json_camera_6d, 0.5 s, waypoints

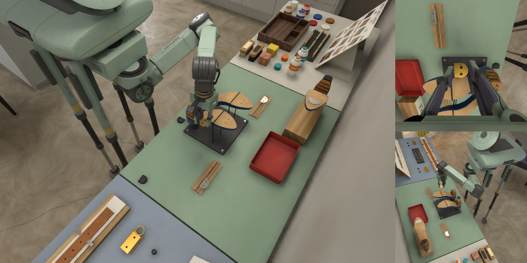R 23 -44 927, 1 58 81, -81 -47 35, 30. Base. Camera 1732, 0 -58 -82
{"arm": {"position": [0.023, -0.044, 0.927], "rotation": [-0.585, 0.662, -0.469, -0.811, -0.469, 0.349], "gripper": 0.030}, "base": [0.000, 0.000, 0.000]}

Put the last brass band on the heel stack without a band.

{"arm": {"position": [-0.018, -0.130, 0.993], "rotation": [-0.584, 0.664, -0.467, -0.812, -0.477, 0.338], "gripper": 0.022}, "base": [0.000, 0.000, 0.000]}
